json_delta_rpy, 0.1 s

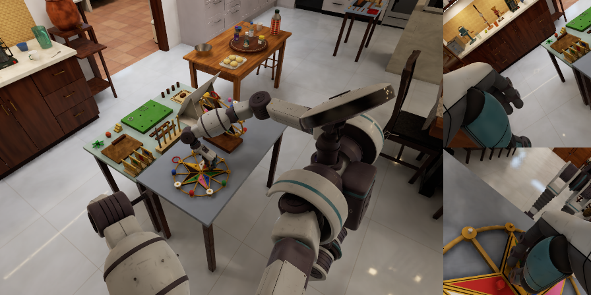R 671 -84 847, 0 1 -100, -98 -18 0, 0, tips 22 48 153, 34 70 155, 9 68 153. L 464 583 1334, 4 0 -100, -100 0 -4, 50, tips 21 -23 153, 34 -93 155, 9 -93 155. Base. Camera -61 690 2085, 44 -54 -71, -79 -62 -2

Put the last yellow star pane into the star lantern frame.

{"right": {"position": {"x": 0.5, "y": 1.4, "z": 0.1}, "rotation": {"roll": 1.3, "pitch": -1.0, "yaw": -0.5}}}
